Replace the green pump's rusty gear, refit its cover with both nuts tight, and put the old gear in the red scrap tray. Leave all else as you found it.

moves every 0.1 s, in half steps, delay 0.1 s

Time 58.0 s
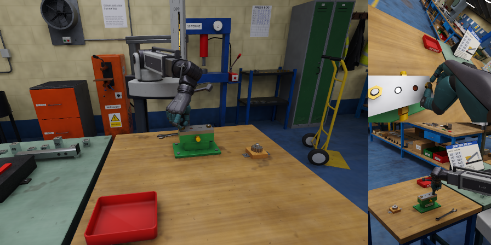C520 R498577430501600500433501426005t518530604i518565605m506535585r491531578l482532569e502526473

R502500500502614502500
R502500498502614502500
R500500498502610502500
R498500498502574502500
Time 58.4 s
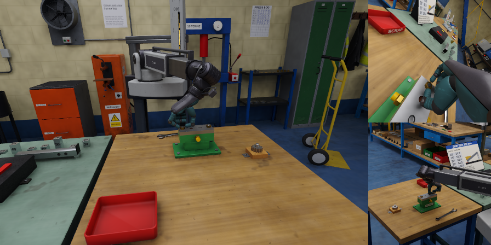C520 R498577430502600500400502499006t518530604i518565605m506536587r491531579l482532570e513526454

R498498498502530502500
R498498500502508502500
R498498500
Rt499501500i500499500
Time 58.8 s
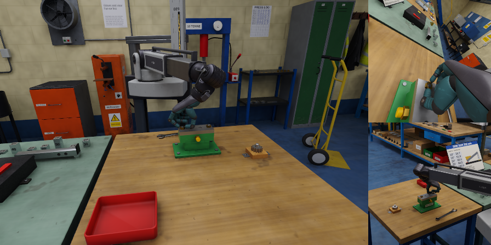C520 R498577430500600500403500522006t518530604i518565605m506536587r491531579l482532570e514526449

Rt499505500i500496500
hold
R498502500i501495499
R496502499500498500500t500499499i500500499
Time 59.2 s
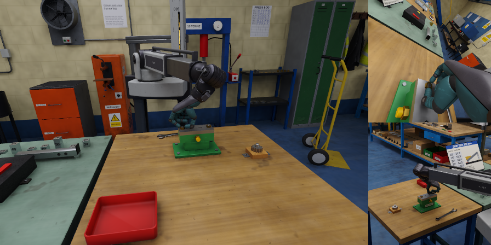C520 R499577430500600500403500522002t517532605i518562605m506536587r491531579l482532570e514526449

Rt501501498i501498498m500500499r500500498
R498500500500498500500t501504497i501495498m500498496r500499496l501500497
R498500498500494500500t501507497i501494497l502499496
R497500497500486500500t500506497m500498496r500499496
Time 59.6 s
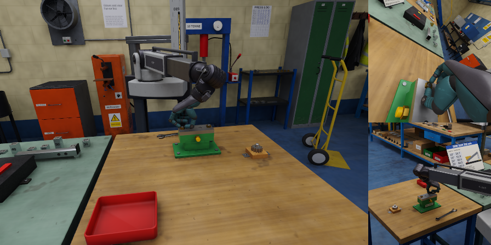C520 R499577430500600500402500520000t518532604i519561604m507535584r491531576l482532567e514527450

R496500499500456498500t500507497i501494498m500498496r500499496l502500496
R495502497500420498500m500498496r500499496l501499496
R495502497500398498500m500499496r500499496l501499496
R495504497500396500500i500496499m500499496r500499496l501499496
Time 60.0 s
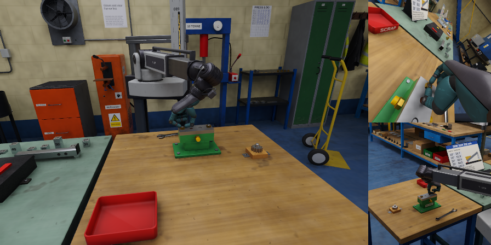C520 R498577430500600501405501470000t517533605i519559603m507533579r491529572l484530562e510526463

R495504497500394500500m500499496r500499496
R497504495500394498500m500499496r500499496l500500498
R497506495500392498500m500499496r500499496l500501498
R499506496498392498500
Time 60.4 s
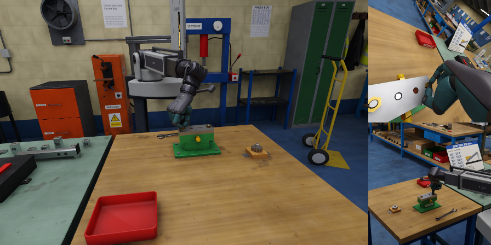C520 R498577430500600501454501411000t517534605i519559603m507532574r492528568l484530558e495526477

R499506496498394498500t502506495m500500497r500500496l500501499
R499506496500396498500
R501506496500396498500
R501506496500394498500i501496500m500501498r500501497
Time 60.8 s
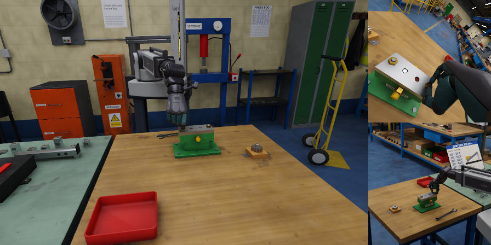C520 R498577429500600501530501404000t517534605i519560602m507532571r492528566l483531557e478525478

R503508497500394498500
R503508497500394498500
R505508497500394498500
R504508499500394498500
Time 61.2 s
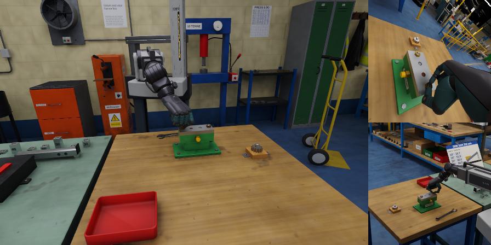C520 R498577428499600500588501453000t517534605i519560602m507533570r492529565l483531556e467526463

R504508499502394498500
R506508501502394498500
R506508501502392498500t501506495i499497501
R505508503502394500500
